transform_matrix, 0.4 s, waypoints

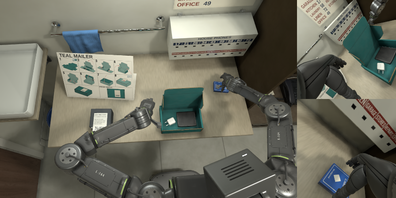R 670 -281 850, 2 0 -100, 98 -18 2, 81, tips 13 -9 104, 17 85 105, 4 88 105, -10 88 102, -23 82 89. L 449 183 1051, 0 0 -100, -94 35 0, 81, tips 13 11 103, 18 -88 105, 3 -89 106, -10 -90 102, -24 -88 86. Base. Camera 98 213 2052, 39 -3 -92, -8 -100 -1
right matrix: 0.184 0.983 0.017 0.670 0.983 -0.184 -0.004 -0.281 -0.001 0.018 -1.000 0.850; gripper: 0.081; thumb: 0.013 -0.009 0.104; index: 0.017 0.085 0.105; middle: 0.004 0.088 0.105; ring: -0.010 0.088 0.102; little: -0.023 0.082 0.089
left matrix: -0.349 -0.937 -0.002 0.449 -0.937 0.349 -0.001 0.183 0.002 0.002 -1.000 1.051; gripper: 0.081; thumb: 0.013 0.011 0.103; index: 0.018 -0.088 0.105; middle: 0.003 -0.089 0.106; ring: -0.010 -0.090 0.102; little: -0.024 -0.088 0.086
base: 0.000 0.000 0.000

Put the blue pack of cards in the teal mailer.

right matrix: 0.187 0.982 0.017 0.670 0.982 -0.187 -0.005 -0.280 -0.001 0.018 -1.000 0.812; index: 0.017 0.088 0.104; ring: -0.010 0.089 0.102; little: -0.023 0.087 0.086
left matrix: -0.349 -0.937 -0.003 0.449 -0.937 0.349 -0.001 0.183 0.002 0.002 -1.000 1.051; index: 0.018 -0.090 0.104; little: -0.024 -0.089 0.085
